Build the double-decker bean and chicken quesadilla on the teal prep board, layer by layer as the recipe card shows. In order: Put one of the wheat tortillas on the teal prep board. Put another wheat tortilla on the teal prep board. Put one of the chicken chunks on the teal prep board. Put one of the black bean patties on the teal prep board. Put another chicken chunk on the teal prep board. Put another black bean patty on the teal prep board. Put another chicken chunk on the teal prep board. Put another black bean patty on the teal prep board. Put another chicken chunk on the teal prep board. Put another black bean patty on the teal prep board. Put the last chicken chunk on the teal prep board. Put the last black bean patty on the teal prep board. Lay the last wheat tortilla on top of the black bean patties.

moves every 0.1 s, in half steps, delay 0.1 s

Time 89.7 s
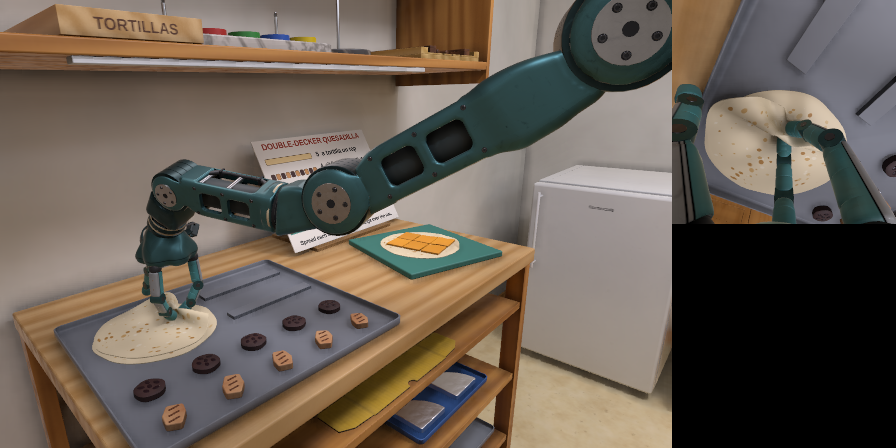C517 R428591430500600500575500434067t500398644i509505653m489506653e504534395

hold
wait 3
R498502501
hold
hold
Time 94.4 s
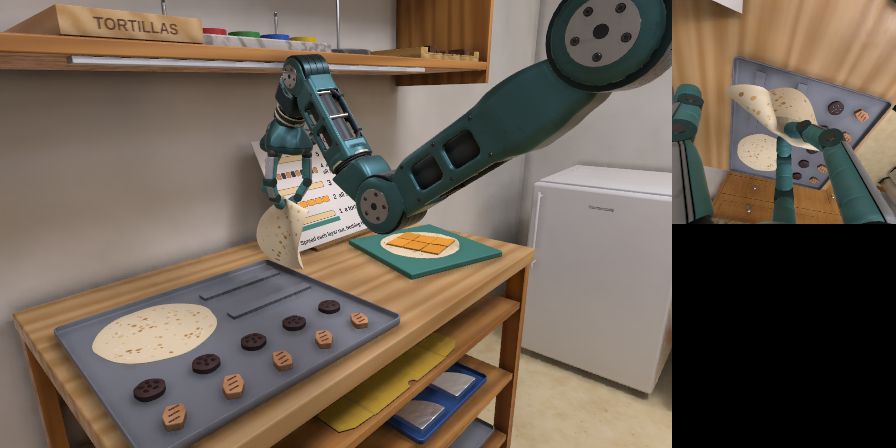C517 R478551463490599496547501412065t500398644i508505651m491505652e524541417

R570502582498516504500
R572502581498516504500
R572502581500516503500
R571502579498516504500
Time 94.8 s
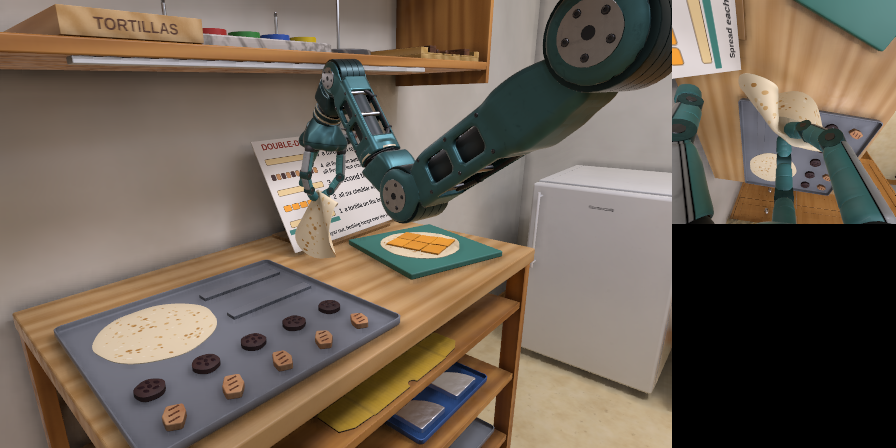C517 R494551481486599495536501407065t500398644i508505651m491505652e534540427

R569506578497516503500
R562518566500516497500
R556528552504514492500
R553536545505514488500
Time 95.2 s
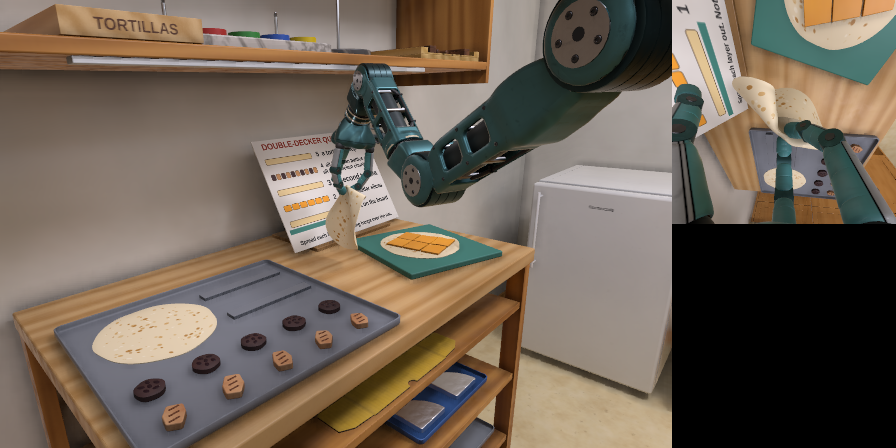C517 R509553497485599495524499403065t500398644i508505651m491505652e543536434

R553536542504514483500
R558530535503516479500
R560522531504518476500
R561516527503518472500
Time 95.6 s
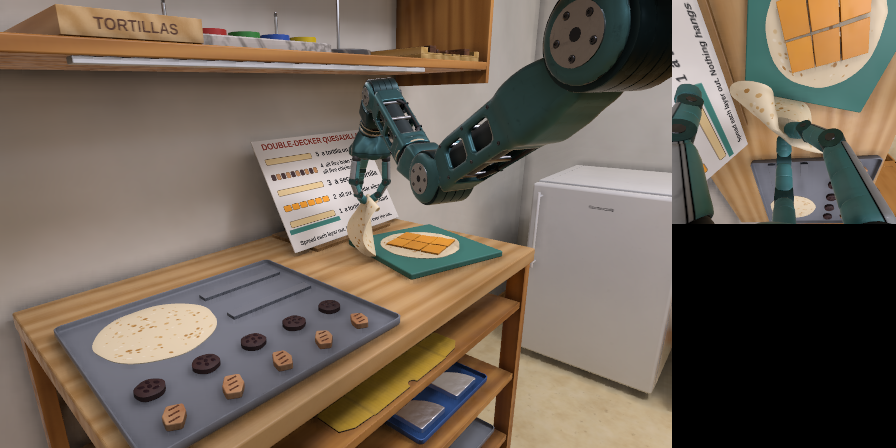C517 R522561506496600499513499401065t500398644i508505651m491505652e547536436

R562512524504518471500
R563512520503518472500
R565514516501516473500
R567512512500514474500
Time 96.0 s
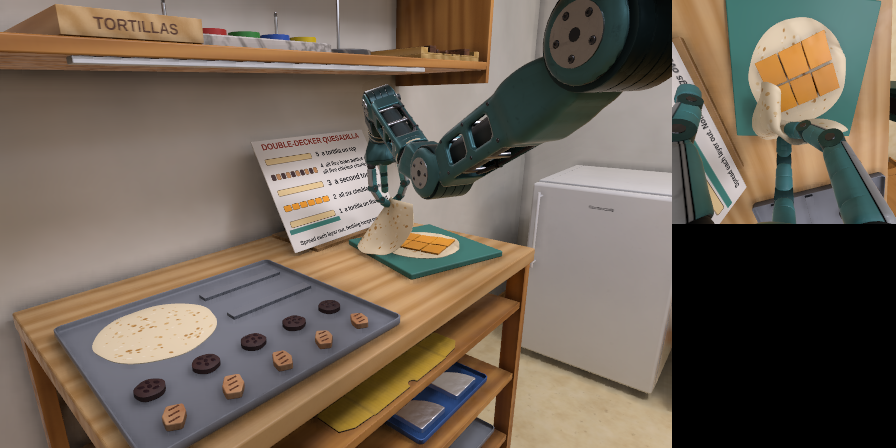C517 R536564512517599499499499400065t500398644i508505651m491505652e547533438

R566514508500512474500
R563520507499510477500
R561528504499510480500
R552538504500508484500
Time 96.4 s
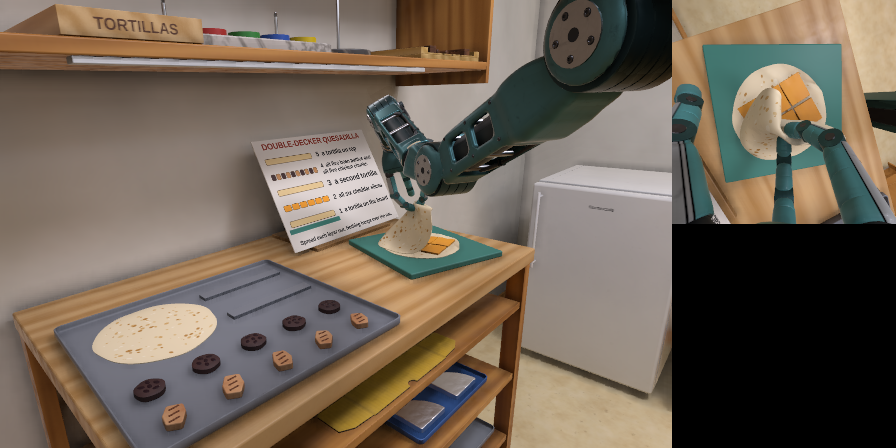C517 R552568514535594496489500401065t500398644i508505651m491505652e549533439

R543548501
R537552501499502498500
R531552500501502504500
R523546499504502517500
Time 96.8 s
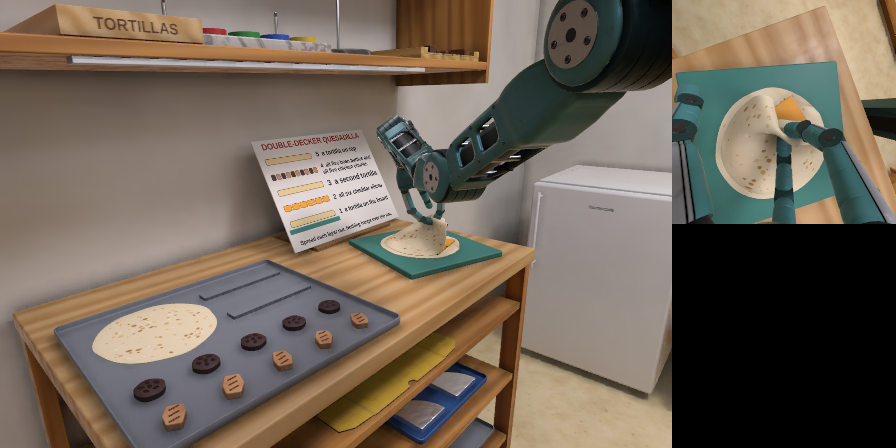C517 R562577514541591493485500401065t500398644i508505651m491505652e553536438

R517538499505502532500
R512526498506502536500
R507516499506500536500
R504510499506500536500
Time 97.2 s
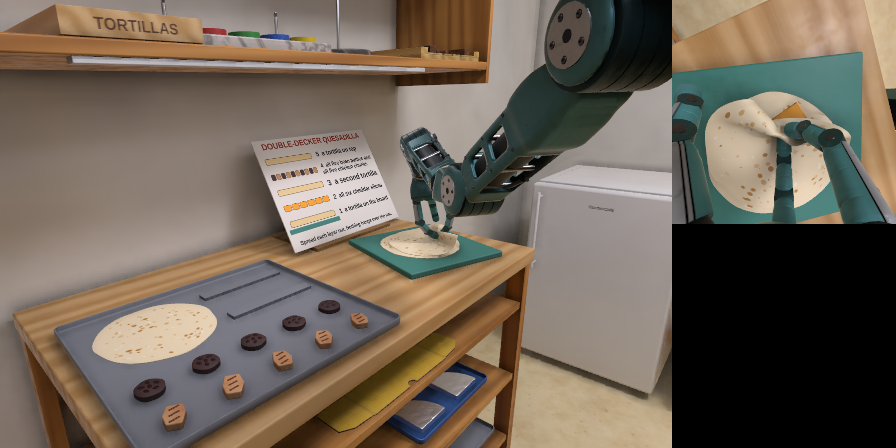C517 R565586514522597497483500401065t500398644i508505651m491505652e561542435

R504508499504500533500
R503506500502500519500
R500504500501500507500
hold
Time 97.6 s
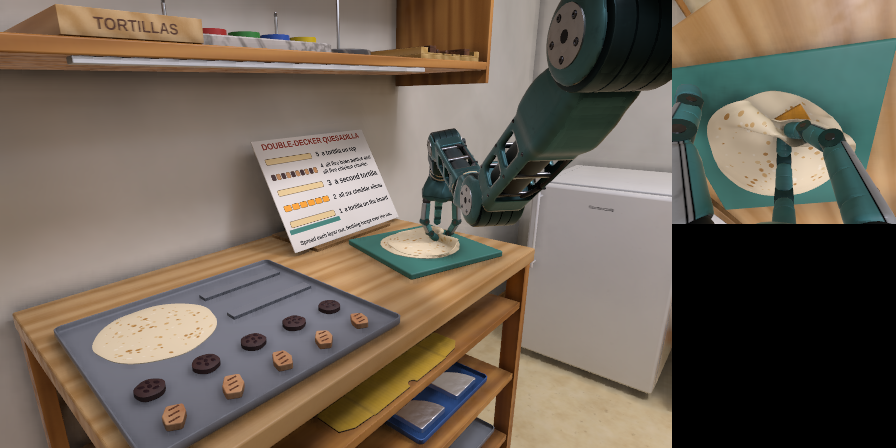C517 R566588514501600500484500401065t500398644i508504651m491505652e567546433

hold
hold
R500502500i509505501m493504499
Ri507504499
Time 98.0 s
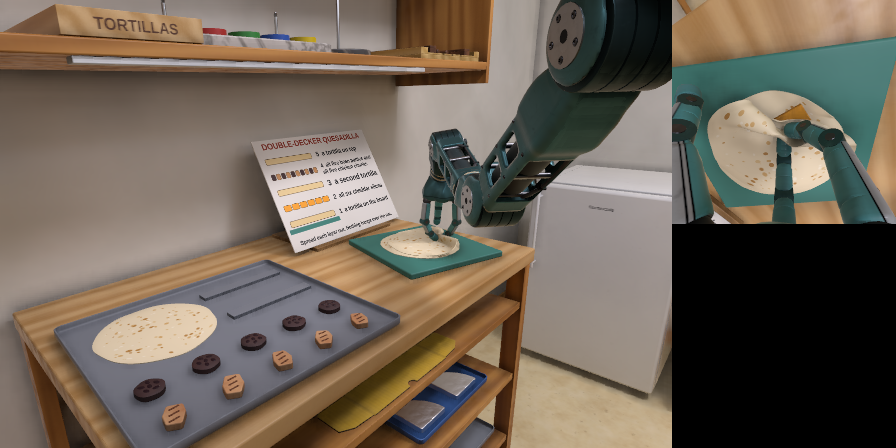C517 R566588514500600500484500401065t500398644i508504651m491505652e568546433

Ri507504499m493504499
Ri510505501m490506501
Ri511506502m489507502
Ri512507502m489506502
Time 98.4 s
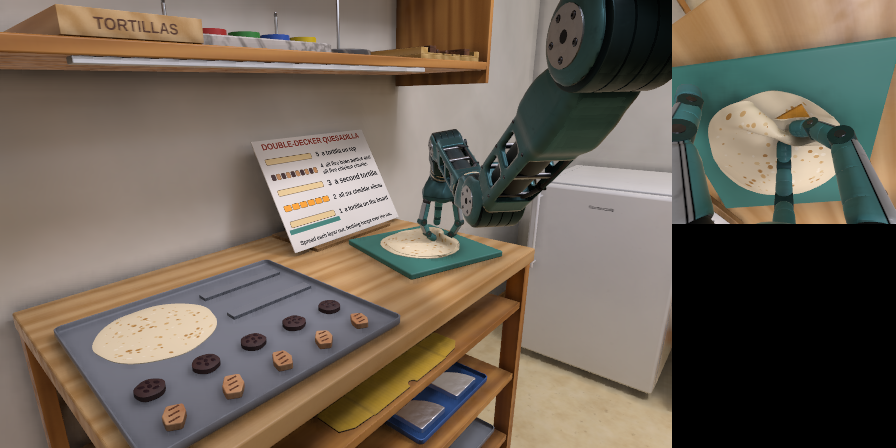C517 R566588514500600500484500401075t500398644i515509650m484509650e568546433

Ri512507502
Ri512507502m495503501
Ri513507501
Rm498501501
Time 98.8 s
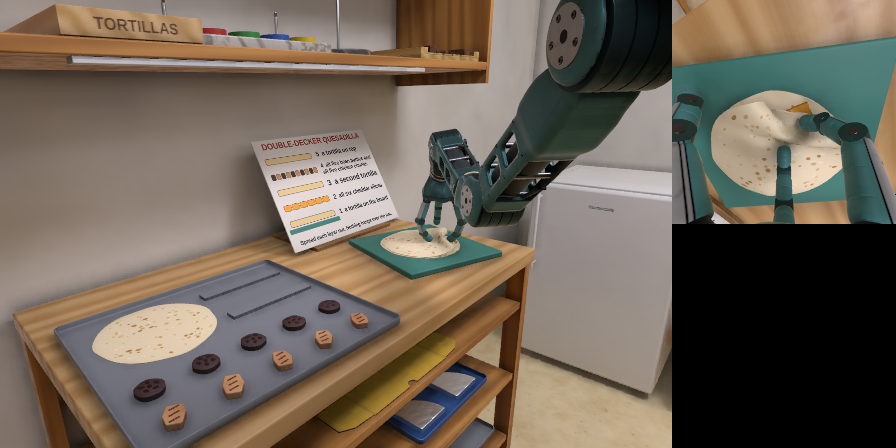C517 R566588514500600500484500401091t500398644i526515651m475514652e567546433

hold
hold
hold
hold
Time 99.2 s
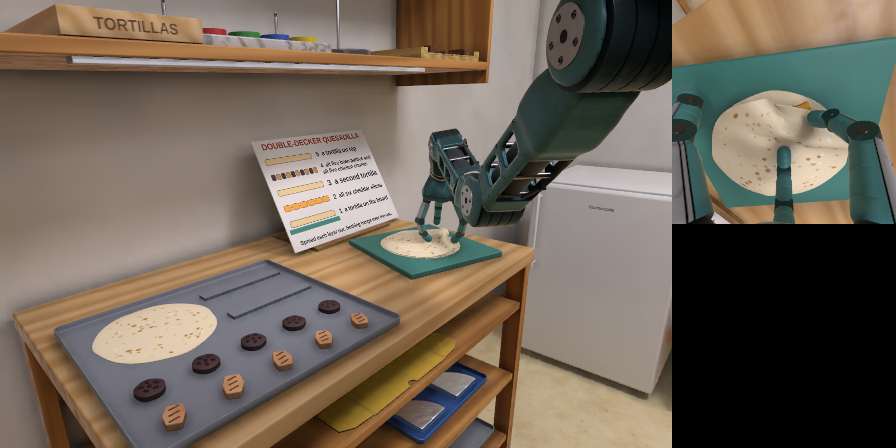C517 R566588514500600500484500401098t500398644i534520652m474515652e567546433

hold
hold
hold
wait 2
R499480498t500514507i499499501m495503501
